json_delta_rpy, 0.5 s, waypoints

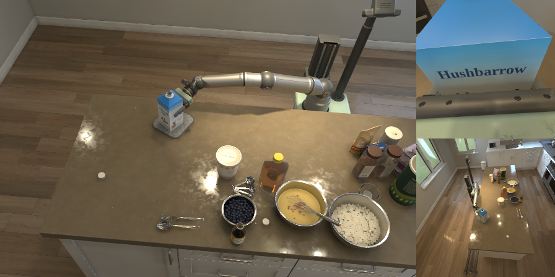R 328 -850 1035, 73 -63 -26, -66 -75 0, 92. Base. Camera 1624 -594 2459, -62 -2 -79, -7 100 3

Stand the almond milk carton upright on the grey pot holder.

{"arm": {"position": {"x": -0.1, "y": 0.4, "z": 1.0}, "rotation": {"roll": -0.1, "pitch": 0.3, "yaw": 0.0}, "grip": 1.00}, "base": {"forward": 0.0, "left": 0.2, "turn_left": 0.0}}
